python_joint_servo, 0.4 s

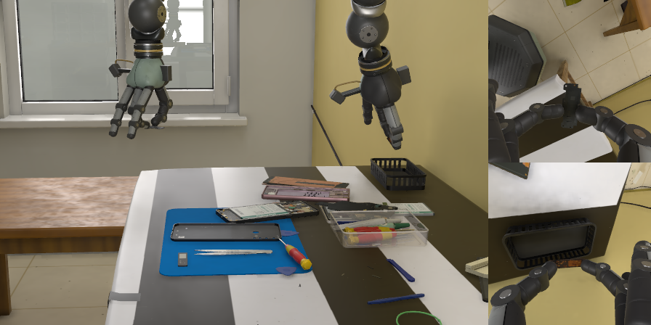R joints 82 25 -109 69 -47 -15 78, 722 -167 792, 42 4 -91, 51 82 27, 30, tips 0 -26 145, 23 87 141, 0 22 146, -23 78 145. L joints 86 46 -114 117 -67 -15 -3, 418 223 788, 1 0 -100, 95 32 1, 13, tips 0 16 128, 23 -91 138, 0 -14 131, -23 -91 138. Torso joints 726. Base. Camera -399 -1029 1051, 64 74 -22, 76 -65 0
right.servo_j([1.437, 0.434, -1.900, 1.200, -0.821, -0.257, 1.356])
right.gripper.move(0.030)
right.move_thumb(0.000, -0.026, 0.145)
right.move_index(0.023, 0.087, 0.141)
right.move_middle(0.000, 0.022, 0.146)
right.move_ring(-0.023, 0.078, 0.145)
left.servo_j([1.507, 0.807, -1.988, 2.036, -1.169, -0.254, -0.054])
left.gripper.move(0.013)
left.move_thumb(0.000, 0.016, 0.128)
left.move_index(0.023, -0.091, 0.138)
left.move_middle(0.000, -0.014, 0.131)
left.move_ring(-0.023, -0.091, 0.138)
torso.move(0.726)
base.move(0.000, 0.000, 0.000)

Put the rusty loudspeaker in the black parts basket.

right.servo_j([1.342, 0.373, -1.915, 1.051, -0.728, -0.246, 1.292])
right.gripper.move(0.015)
right.move_thumb(0.000, -0.013, 0.140)
right.move_index(0.023, 0.089, 0.140)
right.move_middle(0.000, 0.004, 0.139)
right.move_ring(-0.023, 0.077, 0.145)
left.servo_j([1.507, 0.808, -1.988, 2.037, -1.169, -0.254, -0.055])
left.gripper.move(0.000)
left.move_thumb(0.000, 0.015, 0.128)
left.move_index(0.023, -0.092, 0.137)
left.move_middle(0.000, -0.012, 0.130)
base.move(0.000, 0.000, 0.001)
